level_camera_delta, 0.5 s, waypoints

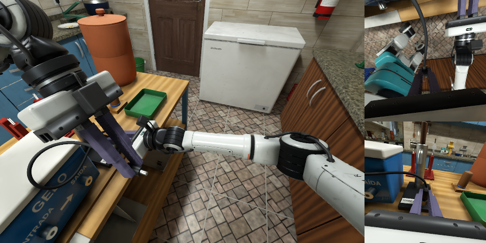R -250 443 374, -89 35 31, 33 0 94, 17. L -98 271 159, 42 87 -26, 35 10 93, 17. Base. Head -5 44. Camera 526, 0 69 72, 100 0 0

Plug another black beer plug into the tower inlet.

R500512501500500500483 L500500501500500500483 B500500500 E501500
